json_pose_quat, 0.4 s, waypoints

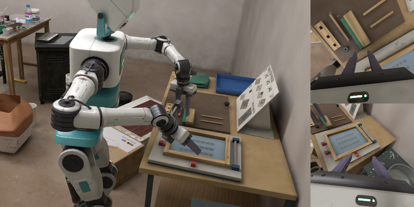R 451 -339 992, 54 45 -71, 64 -77 0, 80. L 465 104 904, 12 5 -99, 82 -56 8, 41. Base. Camera 258 -1459 1719, 3 89 -45, 100 1 9
{"right": {"position": [0.451, -0.339, 0.992], "rotation": [0.130, -0.868, -0.316, -0.361], "gripper": 0.080}, "left": {"position": [0.465, 0.104, 0.904], "rotation": [0.009, 0.881, 0.469, 0.065], "gripper": 0.041}, "base": [0.000, 0.000, 0.000]}

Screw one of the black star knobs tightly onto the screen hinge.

{"right": {"position": [0.451, -0.338, 0.992], "rotation": [0.129, -0.869, -0.315, -0.359], "gripper": 0.081}, "left": {"position": [0.422, 0.163, 0.883], "rotation": [-0.003, 0.788, 0.616, 0.001]}, "base": [0.000, 0.000, 0.001]}
